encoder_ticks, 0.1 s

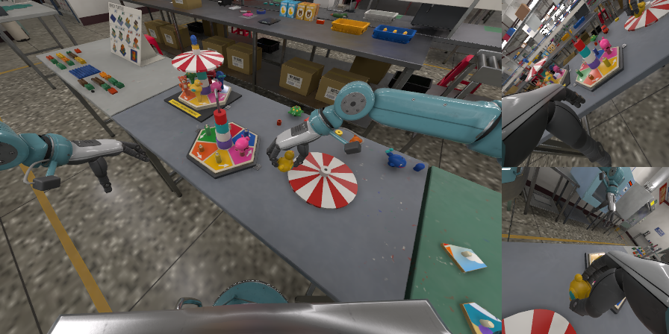R joints 96 48 -91 107 103 -53 -29, 475 -114 105, 0 0 -100, 13 99 0, 40, tips 15 18 124, 21 73 126, 3 73 125. L joints 34 84 -26 124 79 -54 8, 452 330 110, 0 0 -100, -87 50 0, 96, tips 15 12 123, 21 -106 124, 4 -106 125. Torso joints 239. Base. Camera 171 -3 485, 61 -2 -79, -3 -100 0
3145,2591,1008,3267,3217,1446,1717,40,15,18,124,21,73,126,3,73,125,2429,3001,1751,3458,2943,1438,2142,96,15,12,123,21,-106,124,4,-106,125,239,0,0,2048

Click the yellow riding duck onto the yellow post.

3173,2534,982,3273,3110,1489,1930,25,17,46,116,20,54,121,4,62,122,2429,3002,1751,3458,2943,1439,2141,96,15,12,123,21,-106,124,4,-106,125,239,0,0,2048
